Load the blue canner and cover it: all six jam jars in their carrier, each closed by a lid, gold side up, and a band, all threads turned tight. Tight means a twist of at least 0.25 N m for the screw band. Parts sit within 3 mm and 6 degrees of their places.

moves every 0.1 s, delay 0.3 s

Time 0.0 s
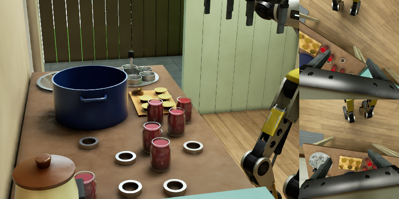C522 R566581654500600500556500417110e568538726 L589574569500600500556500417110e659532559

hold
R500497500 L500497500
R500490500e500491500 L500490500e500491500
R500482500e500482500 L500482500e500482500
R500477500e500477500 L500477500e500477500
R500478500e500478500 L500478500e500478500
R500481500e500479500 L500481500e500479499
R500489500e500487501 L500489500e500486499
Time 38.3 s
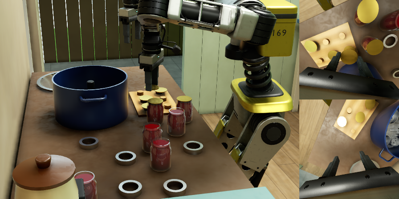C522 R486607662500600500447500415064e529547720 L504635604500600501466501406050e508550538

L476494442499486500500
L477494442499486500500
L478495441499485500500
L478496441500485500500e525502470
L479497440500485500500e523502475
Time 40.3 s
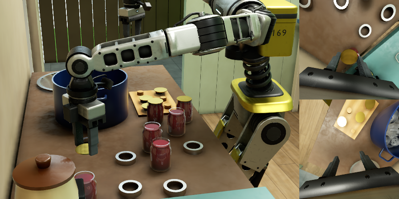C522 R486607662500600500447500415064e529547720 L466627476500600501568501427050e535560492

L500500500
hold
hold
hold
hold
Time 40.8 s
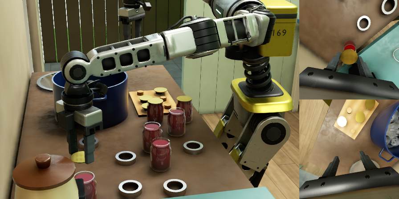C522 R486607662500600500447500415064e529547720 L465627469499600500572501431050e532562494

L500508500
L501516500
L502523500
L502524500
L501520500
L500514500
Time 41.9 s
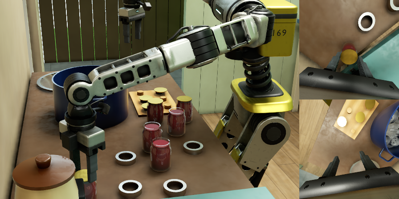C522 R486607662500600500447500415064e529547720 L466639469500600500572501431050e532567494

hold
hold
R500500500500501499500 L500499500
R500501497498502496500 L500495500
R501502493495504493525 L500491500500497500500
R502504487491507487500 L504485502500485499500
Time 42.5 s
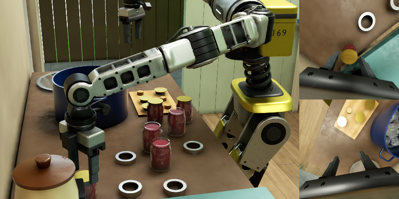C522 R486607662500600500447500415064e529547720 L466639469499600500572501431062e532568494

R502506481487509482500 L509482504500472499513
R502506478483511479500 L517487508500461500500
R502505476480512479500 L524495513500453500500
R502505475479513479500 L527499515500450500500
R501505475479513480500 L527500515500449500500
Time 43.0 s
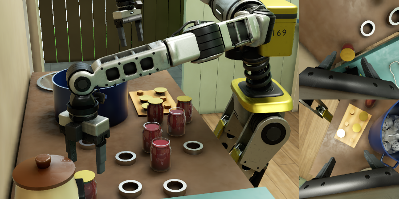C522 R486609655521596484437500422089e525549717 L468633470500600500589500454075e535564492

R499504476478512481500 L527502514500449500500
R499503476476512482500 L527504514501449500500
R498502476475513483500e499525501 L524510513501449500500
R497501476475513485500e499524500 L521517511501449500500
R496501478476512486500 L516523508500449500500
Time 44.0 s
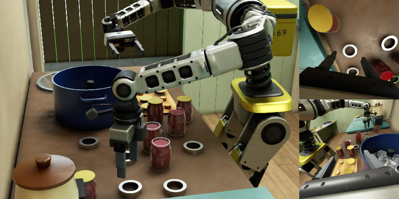C522 R485612631542525413410500457089e520574716 L491644483500600500521500598075e559564480

L500505500500490500500
hold
L500500500
hold
hold
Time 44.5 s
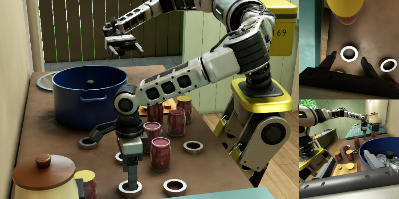C522 R485612629540517410408500460089e520578715 L492651483500600500478500598075e557566480

hold
L500509500
L501517500
Re500500500 L501518500e497509501
L500514500
L500509500
L499504500500500501478
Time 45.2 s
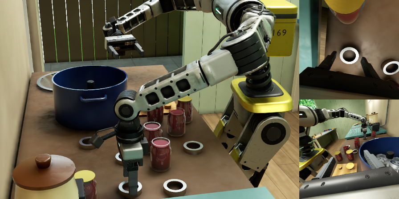C522 R485612629540517410408500460089e520578715 L492656483501600500478500598075e556567481

hold
hold
L500500500500500500493
L500499500
L500492500500497500504
L500484500500491500500
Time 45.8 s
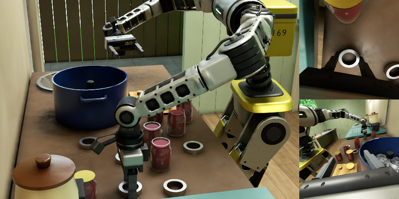C522 R485612629540517410408500460089e520578715 L492659483500600500478500598058e555569481

L499475500500475500500
L497469499500459500500
L495466498500450500500
L492466497500446500500
L486468494501445500500
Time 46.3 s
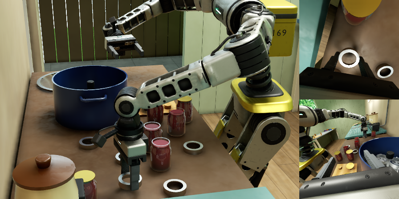C522 R485612629540517410408500460089e520578715 L492651483500600500454500589058e558568480

L481472492501445500500e486490505
L475480490500445499500e477489509
L471486487500445499500
L468493486500445500500
L467498486499445500500
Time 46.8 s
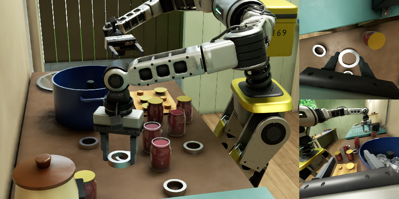C522 R485612629540517410408500460089e520578715 L485634480500600500401500510058e557564481

L468501486499447500500
L470500487500451501500
L477500490500463501500
L486500494499476500500
L493500497499489500500
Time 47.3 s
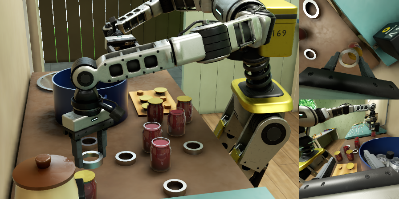C522 R485612629540517410408500460089e520578716 L468632473501600500437501422058e538563489

hold
L500500499
L501500499500500500500
hold
hold
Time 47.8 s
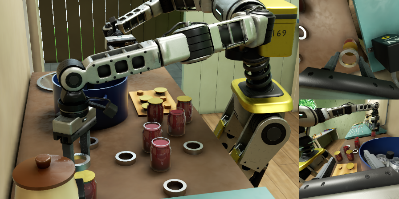C522 R485612629540517410408500460089e520578716 L463632471500600500463500407058e529566496

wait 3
L505508498
L510516496
L509518496
L504514498
L500509500
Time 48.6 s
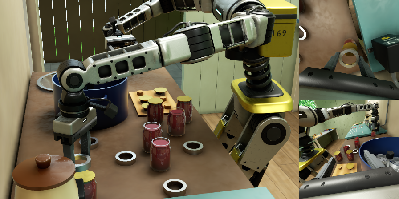C522 R485612629540517410408500460089e520578716 L463633470500600500463500407058e530566496

hold
L500501500
hold
L500500500
hold
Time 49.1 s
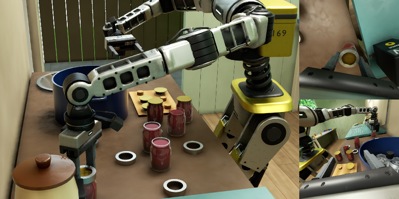C522 R485612629540517410408500460089e520578716 L466639469500600500464500407058e531569494

L500501500500502500500
L500502500500511500500
L500504500500524500500
L500503500500539500500
L500503500500550500500
L500503499500555500500
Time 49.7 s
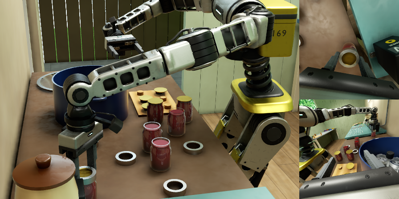C522 R485612629540517410408500460089e520578716 L466640469500600500453500412058e532569494

L500503499500556500500
L500503499500557500500
L500503499500557500500e499499501
L500503499500557500500
L500503499500557500500
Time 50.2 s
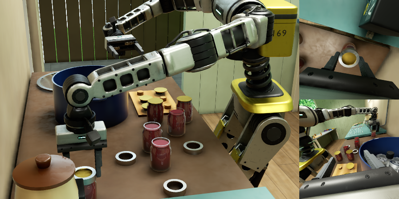C522 R485612630540517410408500460089e520578716 L466640469500600500401500485058e531570494

L500503500500557500500
L500503500500557500500
L500503500500557500500
L500503500500557500500
L500503500500556500500
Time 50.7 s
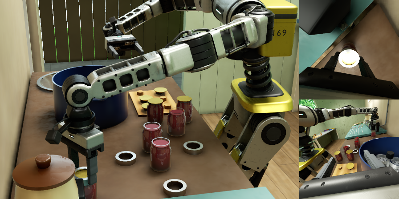C522 R485612629540517410408500460089e520578715 L466640469500600500437500578058e531570495

L500503500500556500500
L500503500500557500500
L500503500500557500500
L500503500500557500500
L500502500500557500500
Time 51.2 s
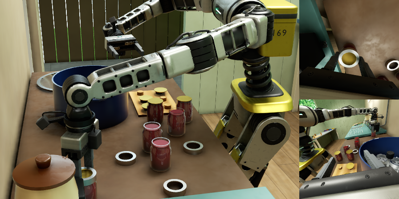C522 R485612629540517410408500460089e520578715 L465641469500600500534500594058e531571495

L500502500500557500500
L500502500500557500500
L501502500500557500500
L501502500500555500500e499498499
L501502499500545500500
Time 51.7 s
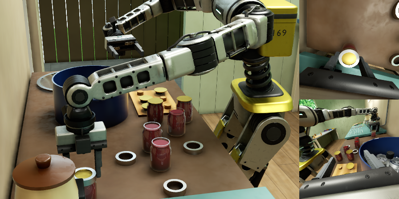C522 R485612629540517410408500460089e520578715 L466641469500600500598500518058e532572494

L500502499500533500500
L500502499500518500500
hold
hold
L500495499
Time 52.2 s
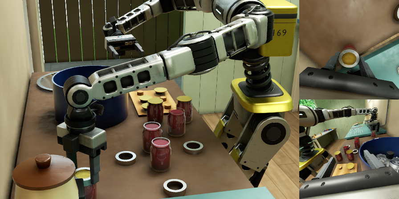C522 R485612629540517410408500460089e520578716 L466641470500600500581500442058e532572494

L500486500500499500500
L500470503500495500500
L501457509500489500500
L501452518500483500500
L501454526500478500500
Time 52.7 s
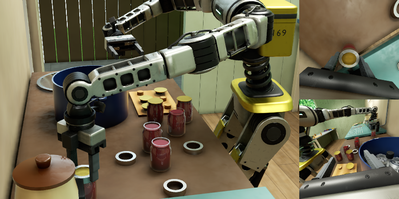C522 R485612629540517410408500460089e520578715 L466637469500600500580500441058e533571493

R500500500 L501460534500476500500
L502466540500475500500
L502472545501475500500
L503475547501475500500
L503479549500475500500e499488503
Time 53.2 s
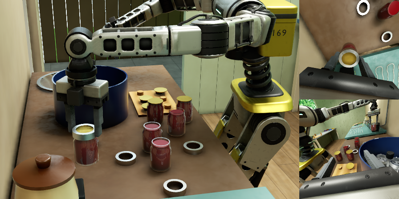C522 R485612629540517410408500460089e520578715 L466615482500600499596500473058e538561490

L502482550500475500500e495487506
L502486551500475500500e492489508
L502487552501475500500e491492509
L503489552501475500500e489491511
L503490552500475500500
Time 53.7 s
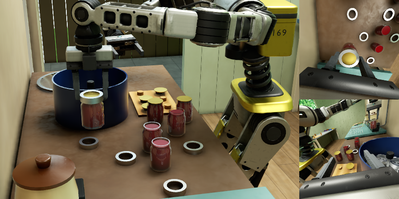C522 R485612629540517410408500460089e520577715 L467603508500600500598500518058e538554491

L502492552500475500500
L502493553500476500500
L502494552500476500500
L503494552500475500500
L503495553501475500500e483488526
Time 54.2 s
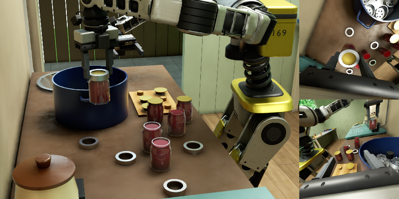C522 R485612629540517410408500460089e520578715 L468599536500600500581500559058e531550498

L503496553500475501500
L502497552500475500500
R499500499 L502498552500475500500
R494500495 L502498553500475500500
R488500489 L503499552500475500500
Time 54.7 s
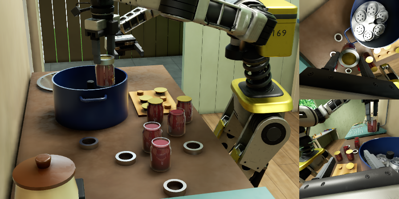C522 R485612629540517410408500460089e520578715 L470596564500600499547501588058e521544511

R479500478 L503503548501475500500
R471500466 L502507541501476501500
R471499455e470503458 L501509526500476500500
R477499448e475503457 L500508511500475500500
R489500447e481503463 L500505502500475500500
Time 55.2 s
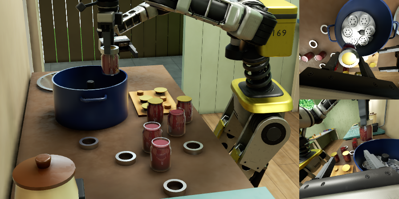C522 R478612623540517410408500460089e516579710 L471597591500600500503500600058e513541530

R499501450e488503471 L501501500500477500500
R504500463 L501499500500481500500
R505499477500501501464 L500498500500486500500
R504500490 L500499500500492500500
hold
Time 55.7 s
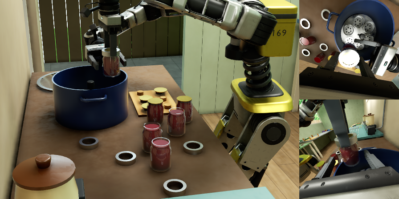C522 R471612596540517410409500459089e504581690 L471600596500600500460500592058e511541536

hold
hold
R500500500500500500493
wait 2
L501499500500518500500
L500499500500537500500
L500499500500549500500e499505499
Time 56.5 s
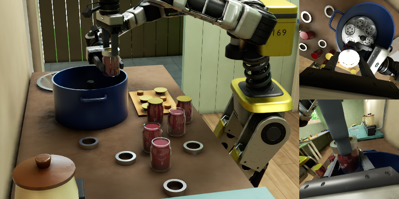C522 R472612592539517410408500460057e503581687 L471600596500600500451500587058e511540536

L500499501500554500500
L501499501500556500500
L501499501500556500500
L501499500501557500500
L501499500501557500500
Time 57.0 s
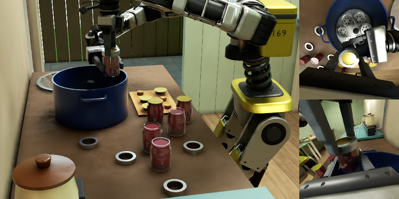C522 R472612592539517410408500460057e503581687 L471600596500600500524500597058e511542536

L501499500500557499500
L501499501500556499500e499503500
L501499501500556499500
R500500500500500500500 L501499500500557500500
R500501500 L501500500500557500500
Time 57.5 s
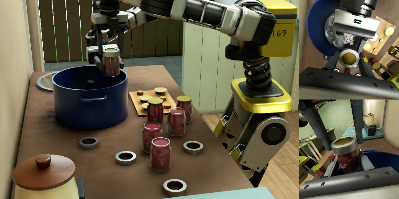C522 R472612592539517410408500460057e503581688 L471601596500600500596500528058e509547535

L501499500500557499500
L501499500500557499500
L501499500500557499500
L501499500500556500500
L501498500500556500500
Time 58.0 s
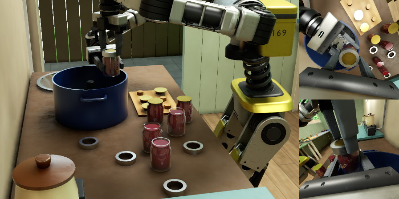C522 R472612592539517410408500460057e503581687 L471601596500600499573500432058e508550535

L501498499500557499500
L500499499500556500500e500501499
R501499500 L500499500500541500490
L500500500500523500500
L500500501500511500500
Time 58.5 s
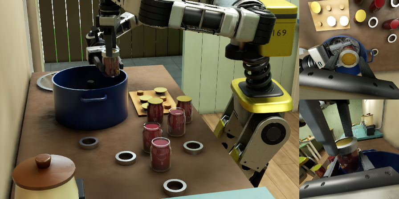C522 R472612593538517409408500461057e503581688 L471601596500600500480500402058e508553534

hold
hold
hold
hold
R501499500500498500525
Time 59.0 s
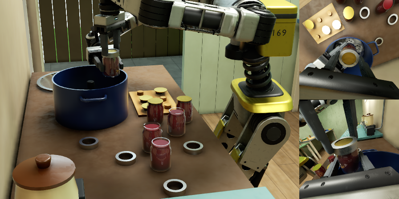C522 R472613593538517409408500461057e503581688 L471601596500600500453500412058e508553534

hold
hold
hold
R499500504
R496500510
R492500521500501500506
